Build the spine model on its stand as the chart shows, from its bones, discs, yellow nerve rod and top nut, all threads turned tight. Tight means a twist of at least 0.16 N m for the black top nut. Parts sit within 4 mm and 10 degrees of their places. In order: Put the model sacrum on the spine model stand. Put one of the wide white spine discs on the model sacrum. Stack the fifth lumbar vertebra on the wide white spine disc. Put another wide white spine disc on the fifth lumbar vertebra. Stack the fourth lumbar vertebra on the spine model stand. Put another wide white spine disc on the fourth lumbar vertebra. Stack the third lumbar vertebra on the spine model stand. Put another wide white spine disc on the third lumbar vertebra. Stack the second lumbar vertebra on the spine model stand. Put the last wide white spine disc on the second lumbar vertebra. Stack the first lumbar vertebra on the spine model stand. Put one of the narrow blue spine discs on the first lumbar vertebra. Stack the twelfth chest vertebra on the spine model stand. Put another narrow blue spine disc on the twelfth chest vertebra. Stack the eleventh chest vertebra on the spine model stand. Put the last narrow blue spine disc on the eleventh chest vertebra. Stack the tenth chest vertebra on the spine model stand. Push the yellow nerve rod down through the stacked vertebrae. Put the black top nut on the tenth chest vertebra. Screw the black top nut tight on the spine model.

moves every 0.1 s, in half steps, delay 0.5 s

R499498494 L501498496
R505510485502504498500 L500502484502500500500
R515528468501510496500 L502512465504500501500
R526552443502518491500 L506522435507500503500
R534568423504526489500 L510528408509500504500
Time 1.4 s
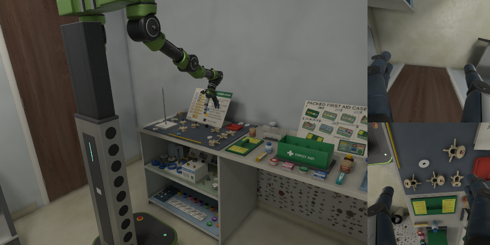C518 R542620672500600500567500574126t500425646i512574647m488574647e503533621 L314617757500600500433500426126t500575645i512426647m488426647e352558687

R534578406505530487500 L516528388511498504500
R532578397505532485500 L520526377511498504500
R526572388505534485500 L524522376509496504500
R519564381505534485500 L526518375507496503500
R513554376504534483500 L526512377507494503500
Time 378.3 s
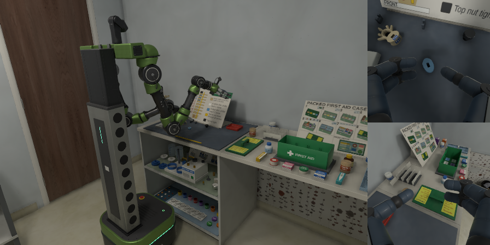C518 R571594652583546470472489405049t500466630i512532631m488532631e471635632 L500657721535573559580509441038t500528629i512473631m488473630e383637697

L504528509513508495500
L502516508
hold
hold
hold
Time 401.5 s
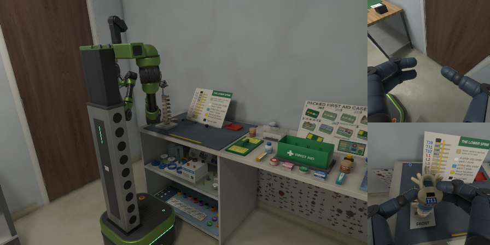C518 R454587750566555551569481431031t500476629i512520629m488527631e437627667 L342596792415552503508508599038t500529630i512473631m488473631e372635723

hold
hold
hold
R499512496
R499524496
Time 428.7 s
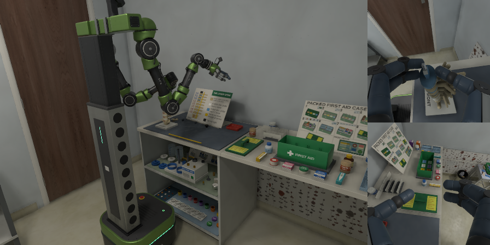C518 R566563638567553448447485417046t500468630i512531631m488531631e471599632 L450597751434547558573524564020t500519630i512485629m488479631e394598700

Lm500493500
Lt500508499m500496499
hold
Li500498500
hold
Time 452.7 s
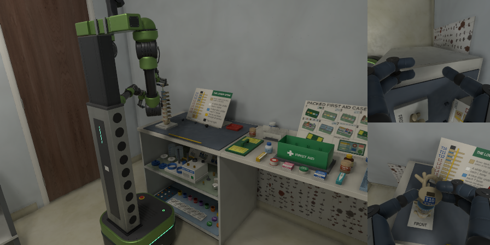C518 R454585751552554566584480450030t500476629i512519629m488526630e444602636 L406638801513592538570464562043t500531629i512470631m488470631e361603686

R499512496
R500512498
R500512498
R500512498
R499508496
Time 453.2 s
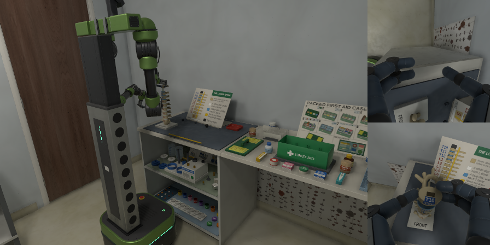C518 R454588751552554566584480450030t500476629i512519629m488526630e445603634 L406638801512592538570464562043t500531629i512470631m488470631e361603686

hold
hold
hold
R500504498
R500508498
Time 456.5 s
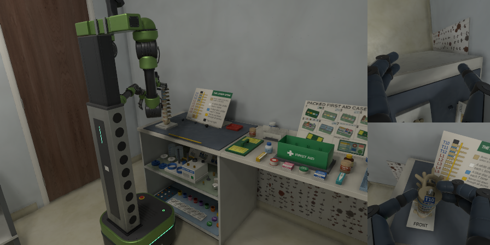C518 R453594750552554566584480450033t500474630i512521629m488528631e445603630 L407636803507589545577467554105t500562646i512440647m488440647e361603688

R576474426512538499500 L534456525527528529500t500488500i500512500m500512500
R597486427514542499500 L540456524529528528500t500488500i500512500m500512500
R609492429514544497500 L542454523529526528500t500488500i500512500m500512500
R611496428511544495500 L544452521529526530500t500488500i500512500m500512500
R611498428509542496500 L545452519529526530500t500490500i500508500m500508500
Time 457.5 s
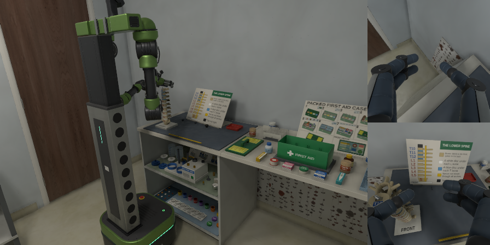C518 R471585729572547551563486424045t500468629i512530630m488531631e446603616 L421620816496565576599495510035t500527646i512475647m488475647e365603698

R600516414495534503500 L558448503531526528500t500495498i500504499m500504499
R597518411493534506500 L560448501531526528500t500502501i500499501m500499501
R594520407491532506500 L563446498531528528500t500496499i500503499m500504499
R591520404492532508500 L564448494531526528500t500501501i500499501m500500501
R587520401492530508500 L565448490531526528500t500496499i500503499m500504499
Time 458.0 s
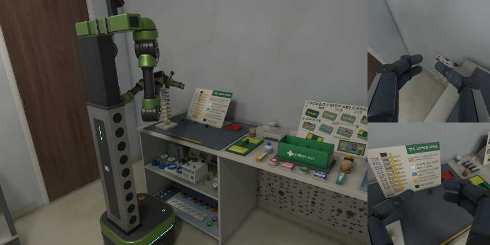C518 R494586713584545531540488409045t500468629i512530630m488531631e443602606 L431609820501546589598516491020t500519645i512482646m488482646e368603703

R584518397492530508500 L566448485530526526500t500503501i500498501m500498501
R578516392493530508500 L568448483532526526500t500503501
R574514389495530507500 L569450480532528526500i500498501
R569512386495532507500 L569452477533526528500t500502501
R564508383497532505500 L570454472531526528500
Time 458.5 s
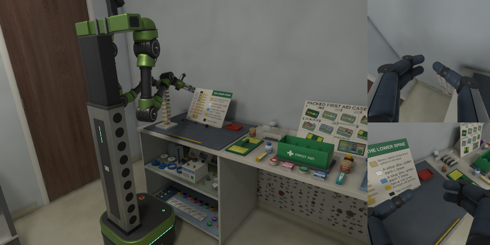C518 R515590694586550509519484403045t500468629i512530630m488531631e437601604 L445598821511526596590539479014t500515644i512484645m488485646e372602706

R561506380497532503500 L571456468533526528500
R557502379498532500500 L572458464533526528500
R553500378498532500500 L571460460532526526500
R548498375500532498500 L570462458532526526500
R545498373500532498500 L570466454530528526500
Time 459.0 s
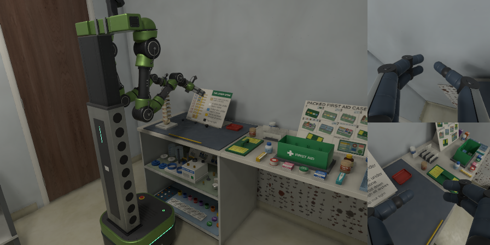C518 R531594672583555488499481402045t500468629i512530630m488531631e431601608 L460587817526508596576560475018t500518645i512483646m488483646e376602709

R543498372499532496500 L569470452531526528500
R541496372499532496500 L568472448533526528500
R539498372499532496500 L567476444533526528500
R537500379498532498500 L565480441533526528500
R531502393498528500500 L564486437531528528500
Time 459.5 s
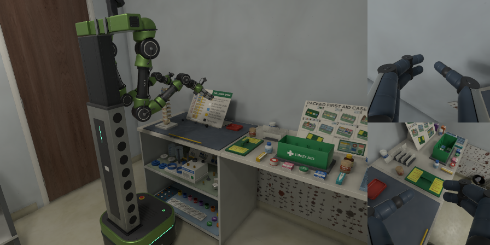C518 R543595646577556470477480405045t500468629i512530630m488531631e428601614 L475578810543492590558579479019t500519645i512483646m488483646e380601711

R523500419498520500500 L561490435531528528500
R512500452 L559494434530528526500
L555500433530526526500
L552506431531526528500
L549510428531526528500
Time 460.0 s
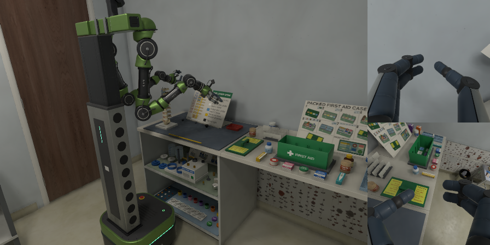C518 R552595619569555453456480412045t500468629i512530630m488531631e430602620 L490573799562483577537592490019t500519645i512483646m488483646e385600711

L545514426529526528500
L543518425529528528500
L541524425529528530500
L536528424529528530500
L532532423529528528500
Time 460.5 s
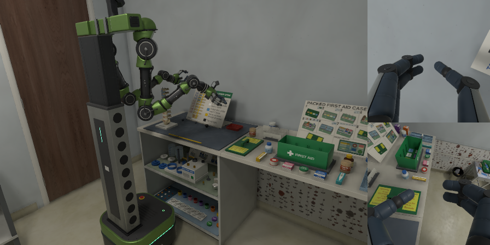C518 R555595609565555447449479417045t500468629i512530630m488531631e434603622 L503572784579482559518598506019t500519645i512483646m488483646e388599710

L528536424527528529500
L524540423527528529500
L519542422527528531500
L516544423527528531500
L514548423527530531500
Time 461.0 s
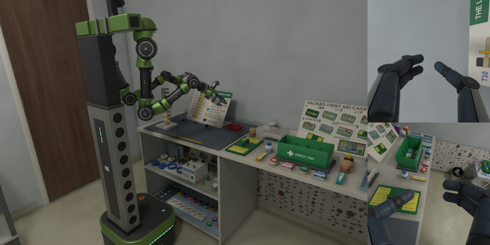C518 R555595609565554447449479417045t500468629i512530630m488531631e434603622 L513577768591489539500597526019t500519645i512483646m488483646e390599708

L510550424527530529500
L506552425527530529500
L502552426527530529500
L498554425525530529500
L494554428525530529500
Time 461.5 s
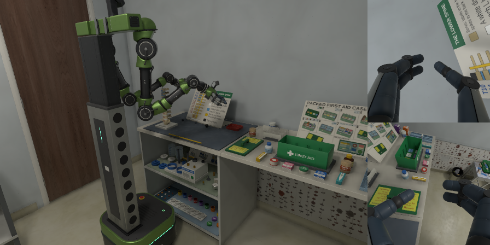C518 R555595609565554447449479417045t500468629i512530630m488531631e434603622 L519586752598504519488588546019t500519645i512483646m488483646e390599706

L490554428525530529500
L488554429527530529500
L485554432527532529500
L481554433525532527500
L477554435525532527500
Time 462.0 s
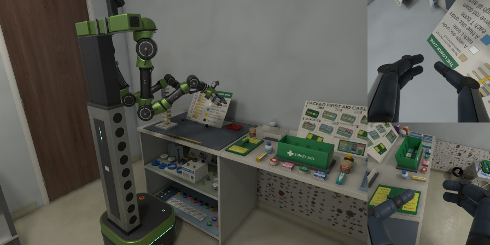C518 R555595609565554447449479417045t500468629i512530630m488531631e434603622 L520597736597523500483574565019t500519645i512483646m488483646e390599703

L475552436525532527500
L474550438525532527500
L472550441525532527500
L469550441525534527500
L467548444525534527500
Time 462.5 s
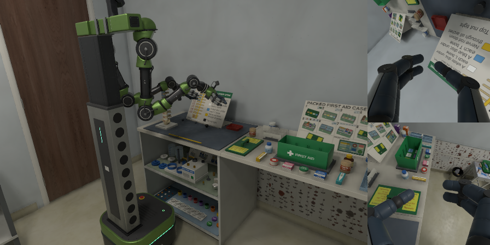C518 R555595609565554447449479417045t500468629i512530630m488531631e434603622 L518609721589544486486556582019t500519645i512483646m488483646e389600701

L465546446525534527500
L464544449525534527500
L469536460521528522500
hold
L488508490
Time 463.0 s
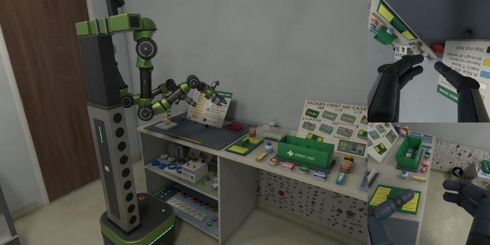C518 R555595609565554447449479417045t500468629i512530630m488531631e434603622 L513621708574563477496538592019t500519645i512483646m488483646e388600698

hold
hold
hold
hold
hold
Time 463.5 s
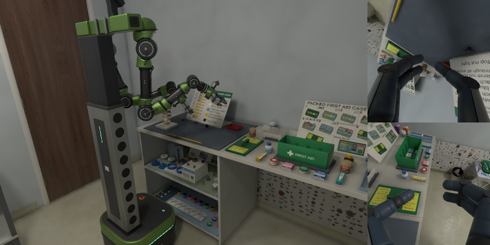C518 R555595609565554447449479417045t500468629i512530630m488531631e434603622 L506629698557578474511524596019t500519645i512483646m488483646e388600696

R494498499
R494498501
R494498501
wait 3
L484512485508512508500
L473526471516522517500
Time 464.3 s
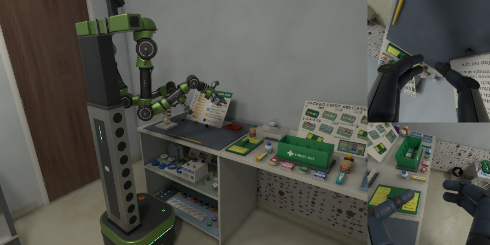C518 R555595609565554447449479417045t500468629i512530630m488531631e434603622 L506630698556579474512523596019t500519645i512483646m488483646e388600696

L463536461522530524500
L458536460524532525500
L457536462524534525500
L455536465524534525500
L456536467524536525500
L454534469524536525500
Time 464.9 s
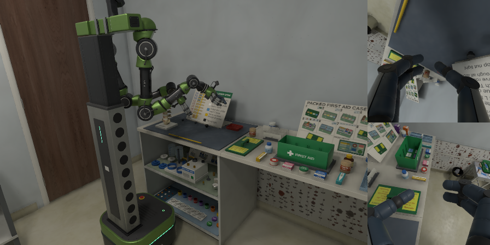C518 R555595609565554447449479417045t500468629i512530630m488531631e434603622 L503633695549583474518519597019t500519645i512483646m488483646e388600696

L455534471524536525500
L453534474524534525500
L456534475524534525500
L456538477524534523500
L461544482521530520500
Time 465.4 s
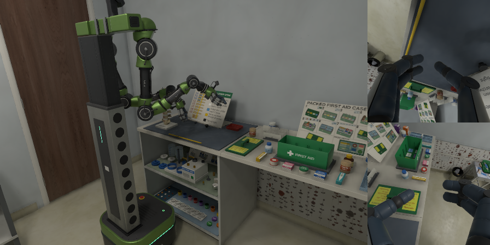C518 R555595609565554447449479417045t500468629i512530630m488531631e434603622 L494641688527594481539507592019t500519645i512483646m488483646e387600694

L466546487518524516500
L478534493511516512500
L487518497
hold
hold
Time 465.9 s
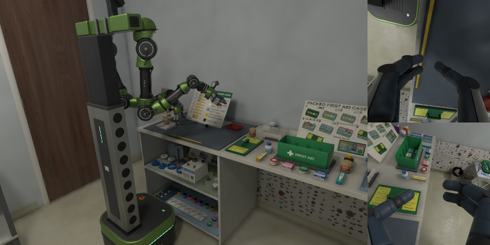C518 R555595609565554447449479417045t500468629i512530630m488531631e434603622 L484649683506600494560501580019t500519645i512483646m488483646e387600692

hold
L498520500
L498540500
L498556500
L498560500
